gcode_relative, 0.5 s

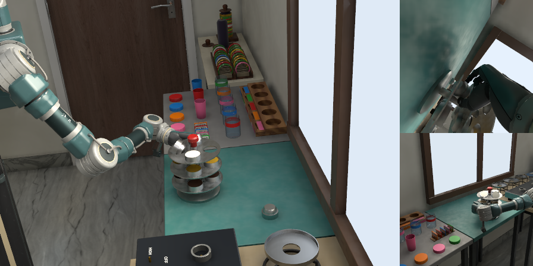R 551 -197 872, -3 -97 -23, 99 -1 -12, 27, tips 15 18 124, 15 74 125, 7 45 63, -10 42 56, -22 41 51. Base. Camera 125 -1631 1745, 26 85 -46, 94 -34 -9

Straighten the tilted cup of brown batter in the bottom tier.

G91 G1 X-1.7 Y1.2 Z0.0 A-6.5 B-1.2 C8.4 S11.0
